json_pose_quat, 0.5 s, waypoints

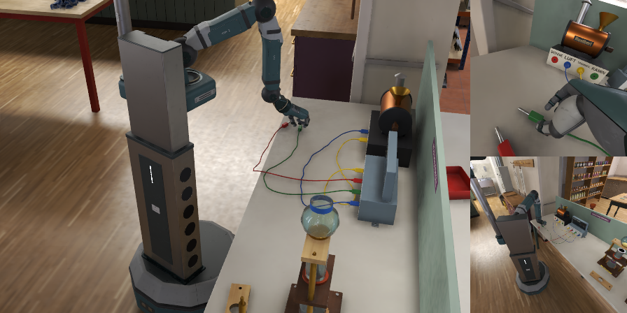R 472 -271 816, 36 17 -92, 43 -90 0, 16, tips 15 25 124, 15 68 126, 6 44 75. Base. Camera -1240 -1388 1970, 63 55 -54, 65 -76 -2
{"arm": {"position": [0.472, -0.271, 0.816], "rotation": [0.044, -0.956, -0.214, -0.197], "gripper": 0.016, "thumb": [0.015, 0.025, 0.124], "index": [0.015, 0.068, 0.126], "middle": [0.006, 0.044, 0.075]}, "base": [0.000, 0.000, 0.000]}

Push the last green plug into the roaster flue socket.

{"arm": {"position": [0.479, -0.267, 0.794], "rotation": [0.046, -0.954, -0.220, -0.197], "gripper": 0.005, "thumb": [0.015, 0.032, 0.124], "index": [0.016, 0.059, 0.126], "middle": [0.006, 0.043, 0.075]}}
